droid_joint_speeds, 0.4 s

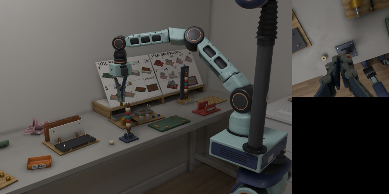R joints 6 47 50 65 -34 81 -129, 600 204 215, 1 1 -100, -22 -98 -1, 3. Torso joints 330. Base. Camera -505 1171 677, 66 -69 -30, -72 -69 -1

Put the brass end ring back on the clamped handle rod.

[0.12, -0.32, 0.12, 0.15, 0.17, 0.15, 0.03, 1.00, -0.002, 0.000, 0.000, 0.000]
